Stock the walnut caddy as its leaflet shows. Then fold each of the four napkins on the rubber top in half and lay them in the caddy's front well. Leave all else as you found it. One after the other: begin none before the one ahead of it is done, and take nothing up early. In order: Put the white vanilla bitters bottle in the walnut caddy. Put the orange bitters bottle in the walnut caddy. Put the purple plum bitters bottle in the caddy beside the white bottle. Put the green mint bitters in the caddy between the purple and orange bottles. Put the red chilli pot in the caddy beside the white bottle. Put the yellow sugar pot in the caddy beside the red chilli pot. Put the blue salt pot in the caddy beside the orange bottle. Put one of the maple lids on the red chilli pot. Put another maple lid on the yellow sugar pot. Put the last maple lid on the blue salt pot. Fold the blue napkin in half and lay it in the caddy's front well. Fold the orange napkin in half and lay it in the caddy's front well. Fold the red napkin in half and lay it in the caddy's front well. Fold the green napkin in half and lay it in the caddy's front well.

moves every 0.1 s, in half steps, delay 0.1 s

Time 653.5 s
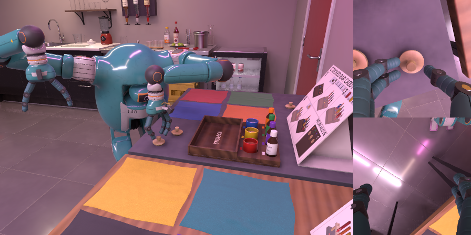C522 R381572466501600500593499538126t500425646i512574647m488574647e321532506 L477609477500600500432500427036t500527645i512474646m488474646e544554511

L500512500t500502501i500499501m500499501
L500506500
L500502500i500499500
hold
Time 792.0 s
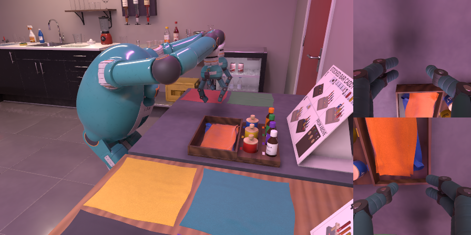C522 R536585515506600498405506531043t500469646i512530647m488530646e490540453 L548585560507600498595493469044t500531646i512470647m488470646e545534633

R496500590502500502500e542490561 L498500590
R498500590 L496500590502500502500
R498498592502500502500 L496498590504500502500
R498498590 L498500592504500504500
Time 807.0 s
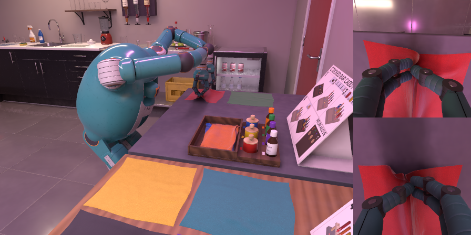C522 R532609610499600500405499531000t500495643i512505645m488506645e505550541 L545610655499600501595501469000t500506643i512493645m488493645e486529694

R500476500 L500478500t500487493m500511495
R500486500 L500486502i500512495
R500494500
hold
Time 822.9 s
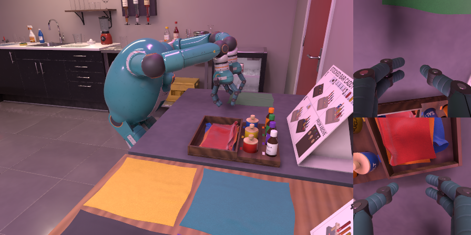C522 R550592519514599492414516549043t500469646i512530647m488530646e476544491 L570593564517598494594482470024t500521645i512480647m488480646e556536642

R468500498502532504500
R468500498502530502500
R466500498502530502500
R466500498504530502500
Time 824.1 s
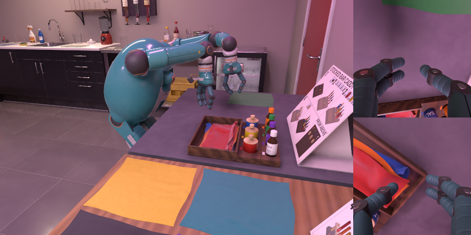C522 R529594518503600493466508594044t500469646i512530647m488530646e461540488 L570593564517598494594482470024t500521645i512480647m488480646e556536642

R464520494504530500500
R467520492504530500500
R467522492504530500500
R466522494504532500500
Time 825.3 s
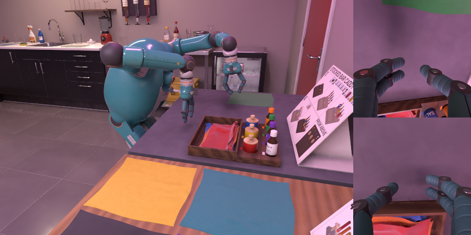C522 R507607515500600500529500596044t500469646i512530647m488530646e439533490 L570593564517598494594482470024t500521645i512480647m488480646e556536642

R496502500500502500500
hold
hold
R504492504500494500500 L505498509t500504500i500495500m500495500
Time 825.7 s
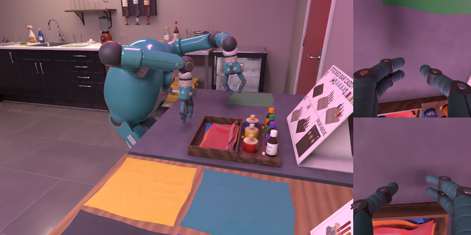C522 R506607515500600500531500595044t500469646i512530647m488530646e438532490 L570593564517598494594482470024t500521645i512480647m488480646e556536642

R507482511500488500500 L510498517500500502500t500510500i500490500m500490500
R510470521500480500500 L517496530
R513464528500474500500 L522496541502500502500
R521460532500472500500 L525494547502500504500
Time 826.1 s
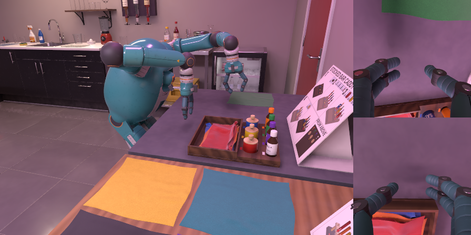C522 R508602518500600500520500598044t500469646i512530647m488530646e439532490 L572592568516599494594483470041t500530645i512472647m488472646e558536645

R528462537500470502500 L527494549502500504500
R539468545500468502500e565520491 L529494549502500504500
R551476550500468500500e579520495 L529494549502500504500
R561482553500470500500e594520502 L527494549502500504500
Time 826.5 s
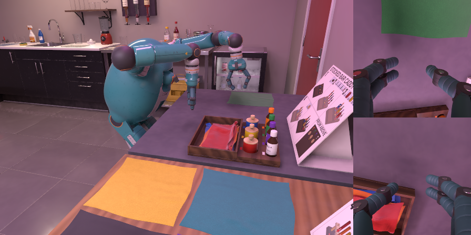C522 R515595527500600500497500600044t500469646i512530647m488530646e449536488 L578591579513599495594486470044t500531645i512470647m488470646e562536655

R566486556500470500500e602524509 L527494549502502504500
R568486558500468500500 L527494549502502504500
R568486558500468500500 L527492547502500504500
R568486558500470500500 L529492549
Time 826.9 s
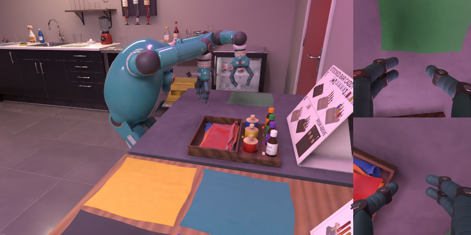C522 R530591539499600500474500597044t500469646i512530647m488530646e471541490 L584589589510599496594489469044t500531645i512470647m488470646e564536664

R566486558500470500500 L529496549502500504500
R568486558500468498500 L527496549502500504500
R568488558500468498500 L527498547502500504500
R568490558500470500500 L527498547
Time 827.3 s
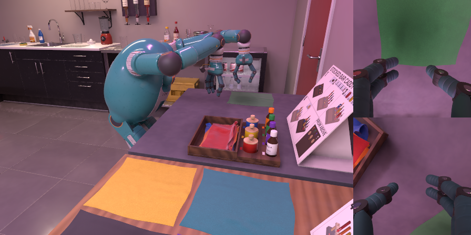C522 R545588551500600500452500588044t500469646i512530647m488530646e491544498 L591588600507600497595492469044t500531645i512470647m488470646e565536672

R570494556500470500500 L529498549502500502500
R570496556500470498500e564498559 L529498549502500504500
R573498554500470498500e559496563 L529500549
R573500554500470498500e557500567 L529500549502500502500
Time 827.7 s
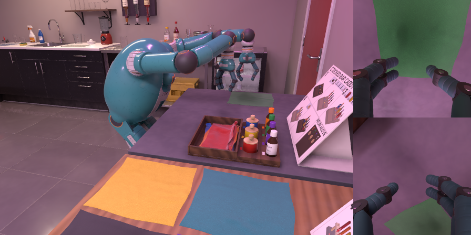C522 R560587563500600500433500575044t500469646i512530647m488530646e507545510 L597588610505600498595495469044t500531645i512470647m488470646e565536679

R573504554500470500500e553500570 L529502549502500504500
R573502554500472498500 L529500547
R573500554502472498500 L529498547502500502500
R572500556500470498500 L527500549502500502500
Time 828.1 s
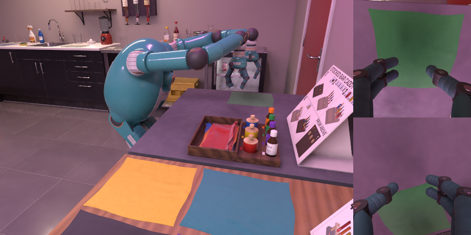C522 R576587574499600500419500558044t500469646i512530647m488530646e519544526 L603588621503600499595497469044t500531645i512470647m488470646e565537686

R573502554500470498500 L527500547502500504500
R571502552500472498500 L527500547
R565502547500474498500 L525500543502500502500
R550500538500480498500 L518500534
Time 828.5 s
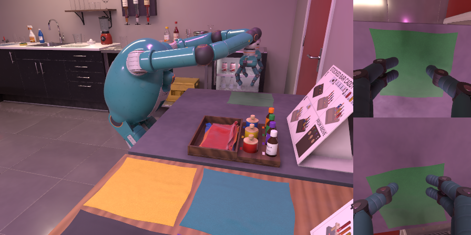C522 R592588585499600500408499539044t500469646i512530647m488530646e528543546 L609588631500600500595500469044t500531645i512470647m488470646e565538690

R535500526500486498500 L514500524
R519500512 L507500511500500500500
hold
hold
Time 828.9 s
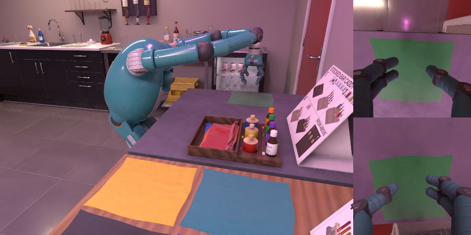C522 R598588590500600500405500531044t500469646i512530647m488530646e530542562 L612588635499600500595501469044t500531645i512470647m488470646e565538692

R500500500500500500500
hold
hold
R500512498 L500512500
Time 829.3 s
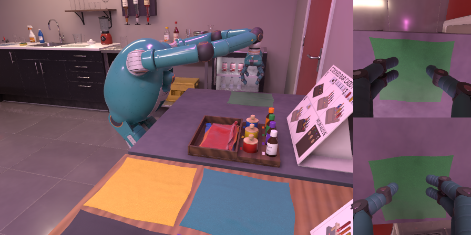C522 R598588590500600500405500531044t500469646i512530647m488530646e530542562 L612588635499600500595501469044t500531645i512470647m488470646e565538692

R500526498 L498526500
R500544498 L498544502
R498556498 L496556502
R498564498 L496566502
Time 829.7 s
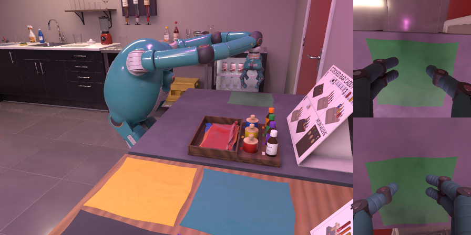C522 R598595590500600500405500531044t500469646i512530647m488530646e531545560 L611595635499600500595501469044t500531645i512470647m488470646e565540693

R498566498 L496568502
R498566498e499530488 L496566502e501522506
R498562498 L496562502
R498548498 L496548502
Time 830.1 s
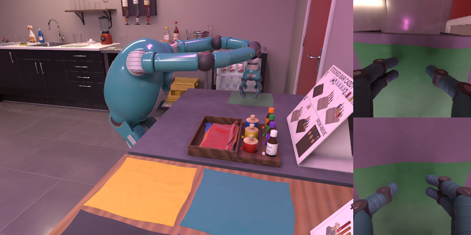C522 R598609589500600500405500531044t500469646i512530647m488530646e531553557 L610609635499600500595501469044t500531645i512470647m488470646e565546695

R500532500 L498532502
R500514500 L500514502
R500506500
L500500500
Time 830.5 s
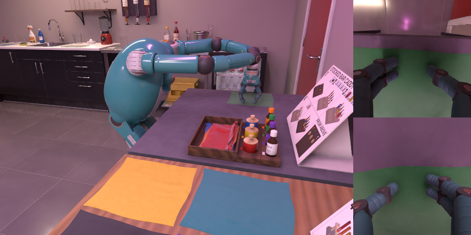C522 R598615589500600500405500531044t500469646i512530647m488530646e531557556 L610615636499600500595501469044t500531645i512470647m488470646e565549695

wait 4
R500502500 L500502500
R500504500 L500506500
R500506500 L500506500
R500506500 L500506500
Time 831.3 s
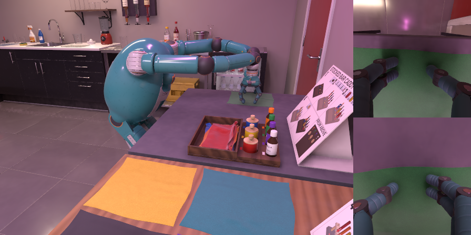C522 R598615589500600500405500531044t500469646i512530647m488530646e531557556 L610616636499600500595501469044t500531645i512470647m488470646e565550695

R500506500 L500506500
R500506500 L500506500
R500506500 L500506500
hold
Li500499500
Ri500501500
hold
L500506500
Li500499501
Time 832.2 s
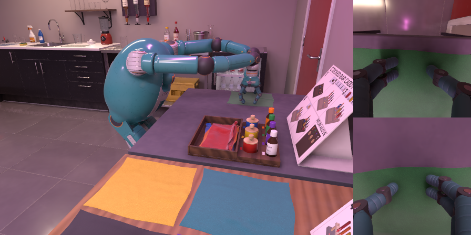C522 R598616589500600500405500531044t500469646i512530646m488530646e531557557 L610616636500600500595500469044t500531645i512470646m488470646e566550695

Lm500499501
R500506500500500500500t500501500 Lt500499500
L500506500500498502500
Rt500502499i500499500m500499500 Lt500498500i500501500m500501500
Rt500506499i500496500m500496500 Lt500495499i500504499m500504499
Rt500508498i500494499m500494499 L500504500t500492499i500506499m500506499
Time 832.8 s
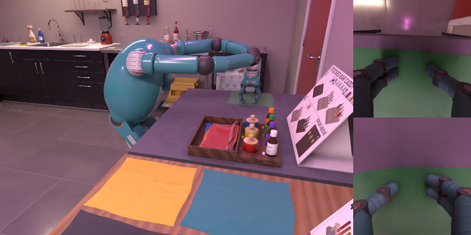C522 R598616589500600500405500531043t500470645i512530646m488530646e531557556 L610616636499600500595501469043t500531645i512471646m488470647e566550695

Rt500507499 Lt500492498m500506499
Rt500506499i500494499m500494499 L500504500t500493498i500505499m500505499
Ri500493499m500495499 L500504500t500494499i500505499m500505499
R502500500500500500500t500498501i500500501m500501501 L502500500i500505500
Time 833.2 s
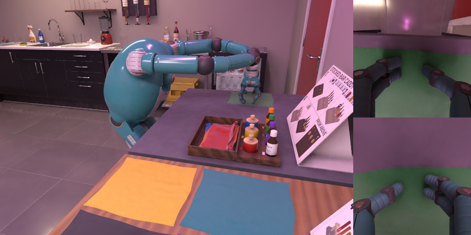C522 R597616589500600500405500531031t500478644i512527646m488524645e531558556 L610616636499600500595501470030t500523643i512475645m488476645e566550695

Rt500501500i500497500m500499500 Lm500503500
Rt500505500i500496500m500497500 Lt500498500i500504500m500503500
Rt500506499i500495499 Lt500497500i500504500m500503500
Rt500505499i500495499m500496499 Lm500503500
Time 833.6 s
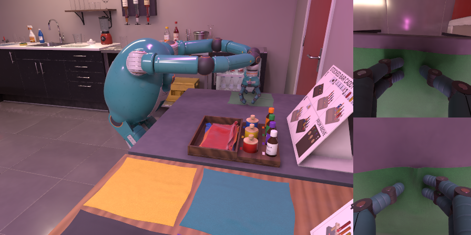C522 R598616589500600500405500531026t500480644i512524646m488522646e531557557 L610616636499600500595501470023t500519643i512480645m488480645e566550695

Rt500491502i500503501m500505501 Lt500508502i500494501m500493501
hold
Li500492501m500493501
Lt500505501i500494501
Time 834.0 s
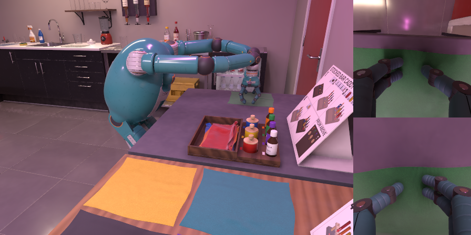C522 R598616589500600500405500531032t500475645i512524646m488525646e531557557 L610616636499600500595501470031t500524645i512477646m488476646e566550695

R500502500t500498500i500502500 L500502500t500504501
Ri500503500 Lt500504501
R500504500t500498500 L500504500
Ri500503501
R500506500 L500506500t500503501
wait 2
Rt500498500i500503501m500501501
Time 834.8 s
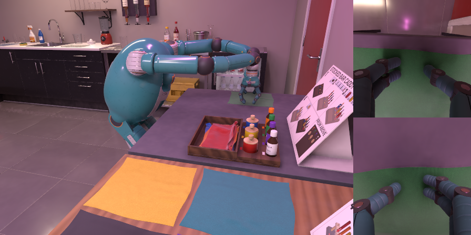C522 R597616589500600500405500531035t500473645i512525646m488525646e531558556 L610616636499600500595501469035t500527646i512474646m488475646e566550695

hold
Rt500498501
Rt500498501m500502501 Li500497501
Lt500503500
Rt500500501i500500501m500500501 Lt500500501i500500501m500501501
R500508500t500503500i500499500m500498500 L502508500t500497499i500501500m500501500
Rt500506498i500496499m500495499 Lt500493498i500504499m500504499
Rt500509497i500494498m500493498 Lt500491498i500506499m500506499
Rt500501500i500499500m500499500 Li500506499m500506499
Rt500499501i500499501m500499501 Li500506499
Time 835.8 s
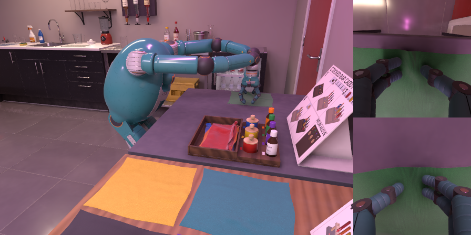C522 R597616590500600500405500531026t500479644i512522645m488523646e531558556 L610616636498600500595501469027t500520644i512475646m488478646e566550695

Rt500499501i500501501m500499500 Lt500497499i500507499m500504499
R504508498t500504499i500497499m500496499 Lt500505502i500502501m500498501
Rt500505499i500497499m500495499 Lt500503502i500499501m500498501
Rt500506498i500495499m500494499 Lt500499501i500502500m500501501
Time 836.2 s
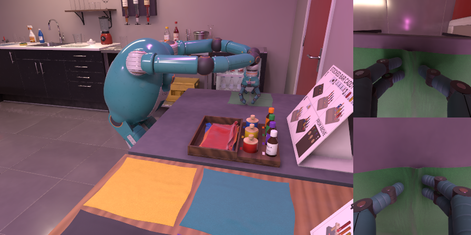C522 R597616589500600500405500531027t500479645i512523646m488522646e531558557 L610616636498600500595502470024t500519644i512476646m488480646e566550695

R502508498 L502508500t500502501i500504500m500500501
Rt500503499m500495499 Lt500499500i500502500m500502500
Rt500502500i500495500 Lt500496499i500505499m500504499
Rt500502500 Lt500494498i500506498m500505498
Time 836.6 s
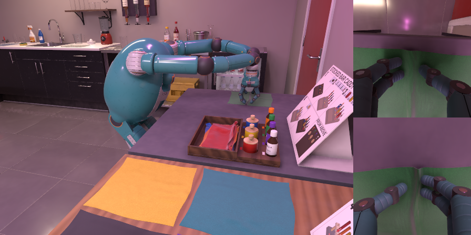C522 R597616590499600500405499531020t500484643i512521645m488520645e531558556 L610616636499600500595501470024t500519645i512476646m488480646e566550695

Rm500497500 Lt500494498
Rt500502500i500494499 L504508498t500496499i500506499m500505499
Rm500498500
Rt500502500i500493499m500498500
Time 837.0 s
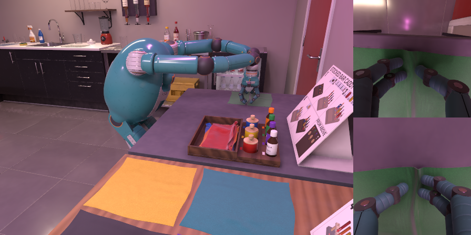C522 R597616590499600500405499531016t500486643i512521646m488516645e531558557 L609617636498600500595502470014t500513643i512477645m488485645e566550695

Lt500499500i500506500
Rm500498500 Lt500499500m500501500
Rt500501500 Lt500507502i500505501m500496502
Lt500505503i500499501m500498502
Rt500502500i500494500m500498500 L504506498t500501501i500501500m500499501
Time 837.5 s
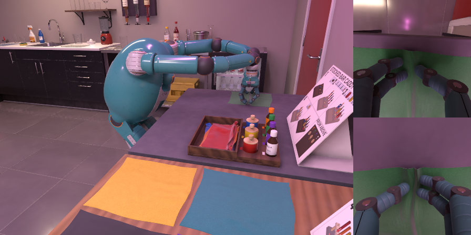C522 R597616590499600500405499531012t500487643i512519645m488514645e531558557 L609616636498600500595502470016t500514644i512478646m488485646e566550695

R504506496 Lt500501501i500500501m500500501
L502506500t500498499i500503499m500502499
R504506498t500502500i500493499m500498500 L502504500t500496499i500506499m500505499
Lt500494497i500507498m500506498
R504504498m500498500 Lt500495498
